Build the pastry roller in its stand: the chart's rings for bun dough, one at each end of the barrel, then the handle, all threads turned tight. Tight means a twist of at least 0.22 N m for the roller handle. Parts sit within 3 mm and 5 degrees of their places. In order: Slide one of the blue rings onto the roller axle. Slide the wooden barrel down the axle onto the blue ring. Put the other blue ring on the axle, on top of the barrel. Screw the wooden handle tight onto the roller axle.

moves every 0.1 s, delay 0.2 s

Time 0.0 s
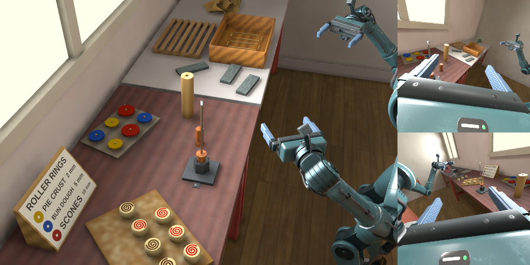C540 R623686598436507424424501565110e712732627 L560682476476507597597501524110e628728428

hold
R501494501
R503486503
R505475506
R506465508
R506465508
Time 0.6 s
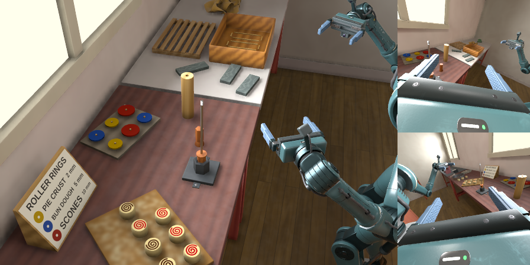C540 R624680599436507424424501565110e711730629 L560682476476507597597501524110e628728428

R505473506
R503484504
R501493501
hold
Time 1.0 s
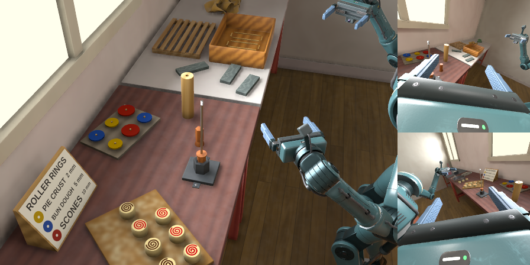C540 R626668602436507424424501565110e708723635 L560682476476507597597501524110e628728428

hold
hold
B501501502
B505504506
B510508511
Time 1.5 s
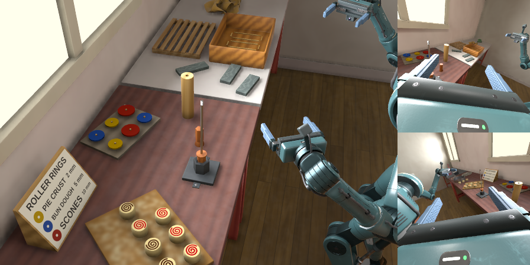C540 R626668602436507424424501564110e707723635 L560682476476507597597501524110e628728428

B515513517
B519518523
B524522528
B528525533
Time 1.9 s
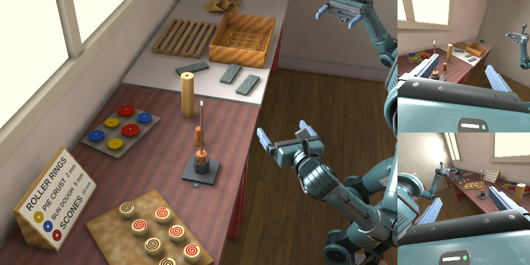C540 R615668597439507421421501561110e695723635 L555682468472507596596501528110e625728424

B532528537
B535532542
B537534545
B539537548
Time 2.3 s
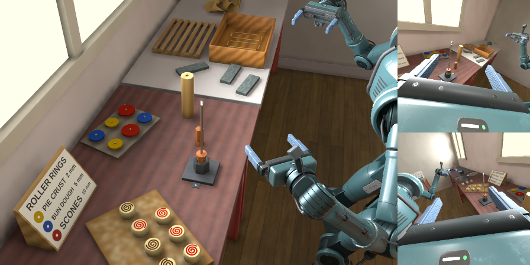C540 R590668586448507415415501552110e665723631 L544682451462507592592501538110e618728414

B541539550
B543541552
B544542554
B545542554
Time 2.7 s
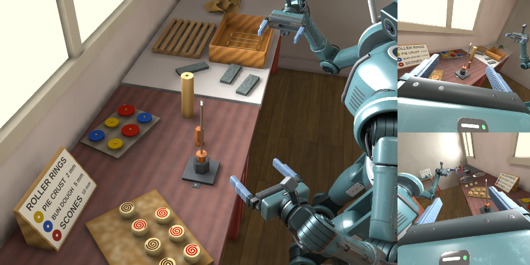C540 R559668565461507408408501539110e626723621 L532682425449507586586501551110e612728399

B544541554
B543540553
B542539551
R501500500 B541538549
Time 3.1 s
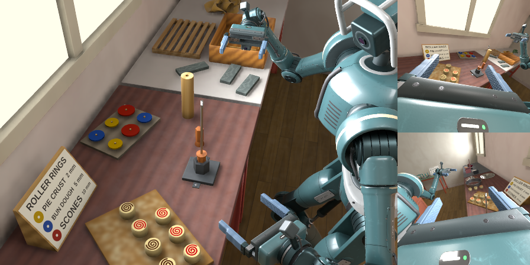C540 R528668537476507403403501524110e586723603 L524682395436507576577501564110e607728382

B539537547
B536534544
B533530540
B530526535
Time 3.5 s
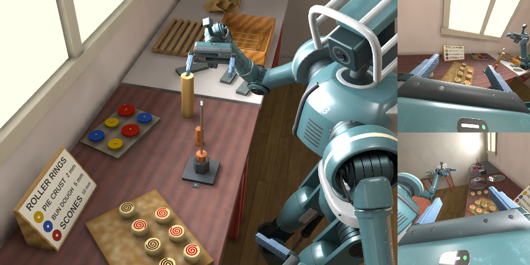C540 R505668509490507401401501510110e554723583 L521682368426507567567501574110e605728367

B526523531
B522520526
B517516521
B513511515
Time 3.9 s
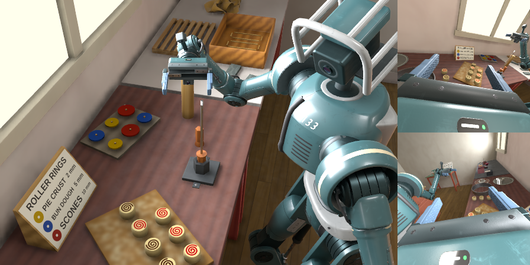C540 R492668489499507400400501501110e534723567 L521682350420507560560501580110e605728356

B508506509
hold
hold
hold
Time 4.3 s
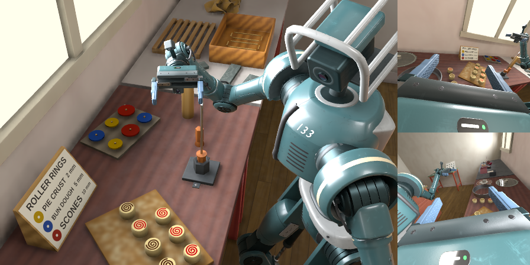C540 R488668482502507400400501498110e527723561 L522682344418507557557501582110e605728353

hold
hold
R494505505501503500465 L496501508500503499465
R487511511503507500500 L492502519499507499500
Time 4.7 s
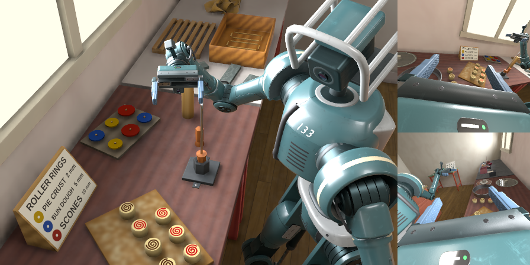C540 R489668483502507400400501498110e528723562 L522682344418507557557501582110e605728353

R477520518505511500500 L486503532498512498500
R470526524507514499500 L482504541497515497500
R466530528508517499500 L480506546497517496500
R464531530509518498500 L480506549497519497500
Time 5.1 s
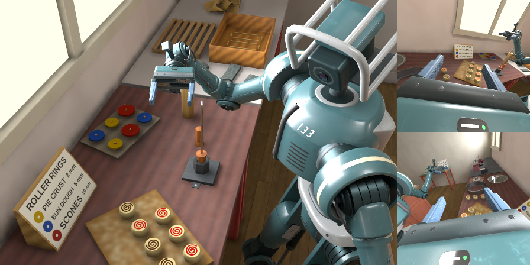C540 R480675489488514402401501512082e533723566 L516683356428511569569501572082e602726351

R464531531509518498500 L479506549496519497500
R464531531508518497500 L479506549496519497500
R465532531508518497500 L479506548496519497500e467485488
R465532531508518496500e508499506 L479505548496518498500e460487492
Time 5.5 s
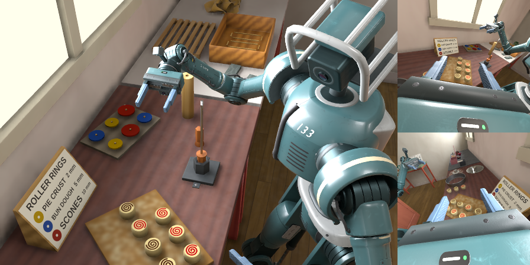C540 R465688502464526410407501538075e539722572 L508686377451518585587501550075e593721345

R465532532508518496500 L479505548496518498500e454489497
R465531532507518495500 L479506548495519498500e448493504
R465531532507518495500 L478505547495519499500
R466531532507518494500 L478505546495518500500
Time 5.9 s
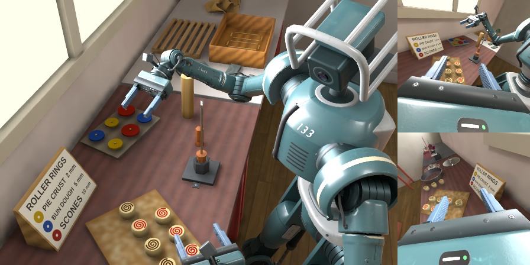C540 R450702516444538426420501560075e542721574 L499688397477524594597500524075e574716343

R466531533507519494500 L478505547496518500500
R467531533506518494500 L479505547496519500500
R467531532505518494500 L479505546495519500500
R467532532505518493500 L478505546495518500500
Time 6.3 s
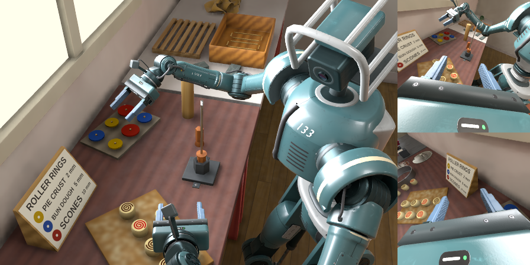C540 R436715529432549446439500579075e540719575 L490690417503530595600501497075e550714353

R468533532505518492500 L478506545495518501500
R469536532504518492500 L479506545495518501500
R469540531503518493500 L479505543495518501500
R471543530503517493500 L481504539496516502500
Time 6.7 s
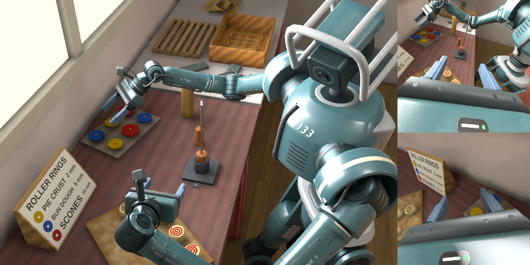C540 R422729543427560469461500592075e534719571 L481692436529537588595500469075e529707370

R475543526502515493500 L485503529497512502500
R478541522501513494500e481504478 L490503520498508501500e485478520
R484533516501510496500 L495501509
R490523510501506497500
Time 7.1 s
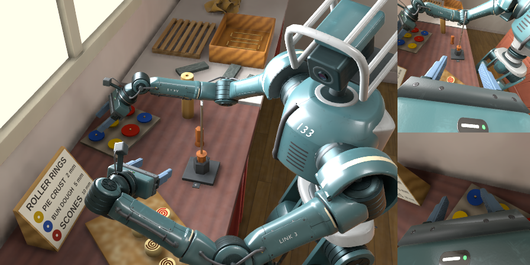C540 R412747555428568486482501598075e526720563 L475694449544542579587500451075e518697385

R495511504501503499500
hold
hold
hold
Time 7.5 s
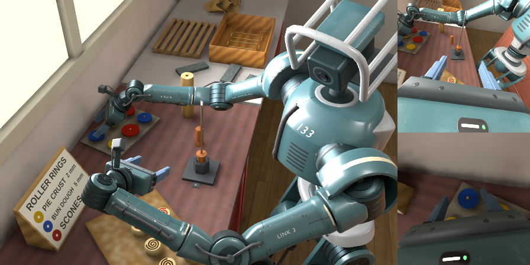C540 R409753557429570491488500599075e523720560 L475694450545542579587500451075e518695385

R497506501
R495514502
R494520502
R495521502
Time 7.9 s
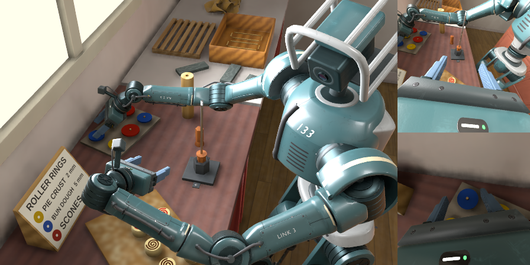C540 R408756558429570491488500599075e522720558 L475694450545542579587500451075e518696385

R497516501
R499512500
R500507500
hold
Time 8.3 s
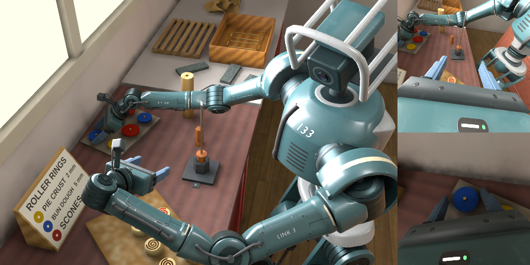C540 R406763558429570491488500599075e520720556 L474694450544542579587500451075e518696385

hold
R500500500500500500472
hold
hold
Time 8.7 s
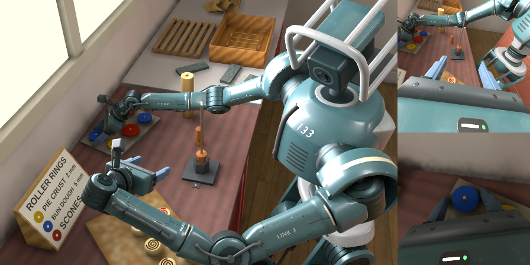C540 R406764558429570491488500599069e520720555 L474694450544542579587500451075e518696385

hold
hold
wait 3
R500493500
R500485500
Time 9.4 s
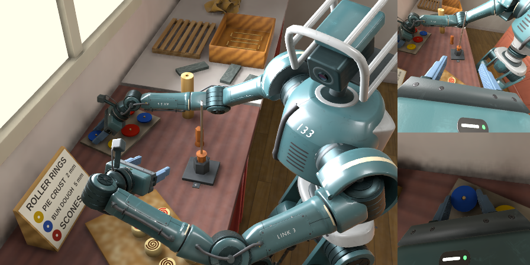C540 R406764558429570491488500599057e520720555 L474694450545542579587500451075e518696385

R500473500
R500464500
R500453500
R500447500
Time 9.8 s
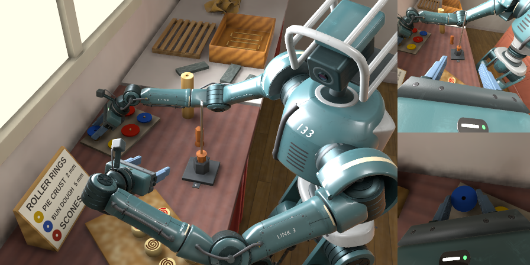C540 R406754558429570491488500599057e520718558 L474694450545542579587500451075e518696385

R500444500e493485506
R500445500
R499447501
R500452501
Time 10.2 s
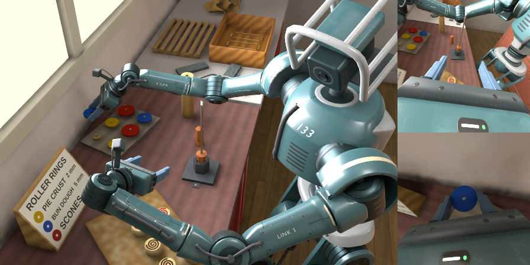C540 R406731558429570491488500599057e518712562 L474694450545542579587500451075e518695385

R500462500
R500476500
R499488500
hold
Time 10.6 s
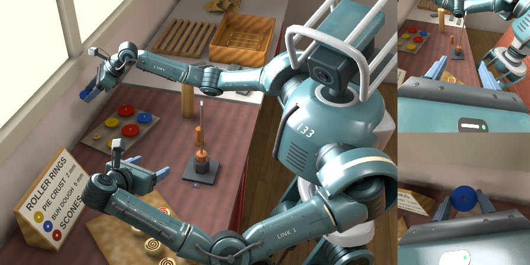C540 R406715558429570491488500599057e515705563 L475694450545542579587500451075e518695385

hold
hold
B500500497
B500502488
B501505474
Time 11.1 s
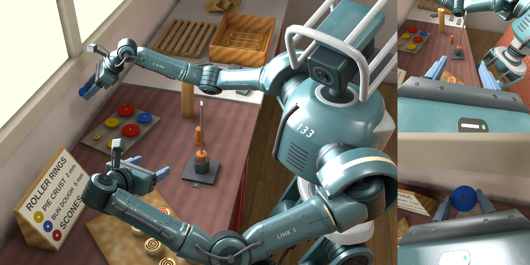C540 R406714559429570491488500599057e514705563 L474694450545542579587500451075e518695385

B502508460
B503510447
B503511438
B504512430
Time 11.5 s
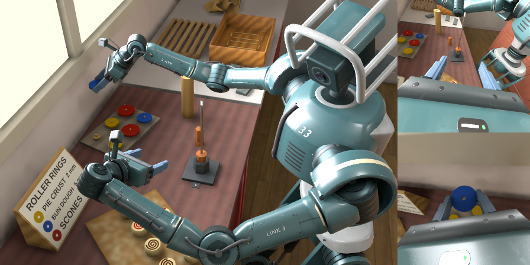C540 R417714575428570499498500600057e525705568 L473694460553542574581500442075e509695390

B504513425
B504514422
B504514423
L500500500 B504514426
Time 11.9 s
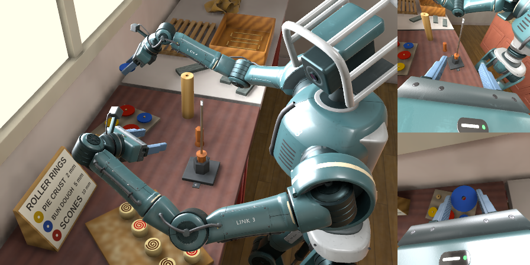C540 R444714604430570514520500598057e548705574 L474694480567542561567500426075e494695404

B504513431
B504511440
B503509449
B502507461
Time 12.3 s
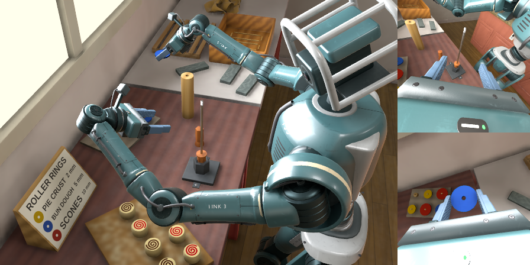C540 R474714626434570528539500592057e569705576 L478694498578542546551500414075e483695420

B501504475
B500502489
hold
hold
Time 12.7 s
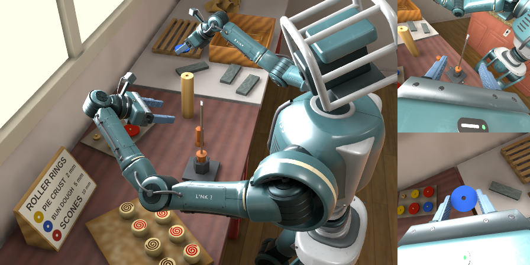C540 R487714633437570533547500588057e578705575 L481694505582542539543500410075e479695427

hold
hold
R501497492500499500500
R503492481500497500500
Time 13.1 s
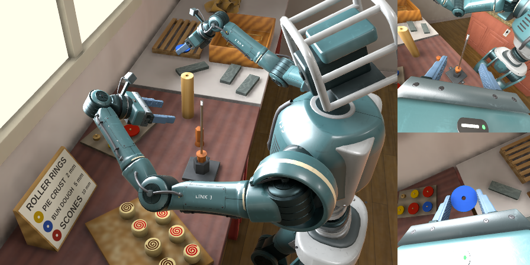C540 R487714633437570533547500589057e578705575 L481694505582542540544500410075e479695427

R505488468500492500500
R505486457500487500500
R506485451500484500500
R506485447499481500500
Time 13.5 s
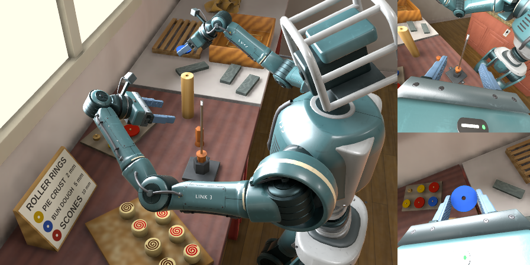C540 R489709621434570527537499593057e583707575 L481694505582542540544500410075e479695427

R507485447499480499500e509504500
R507485447499480499500
R507484446500480500500
R508484446500480500500
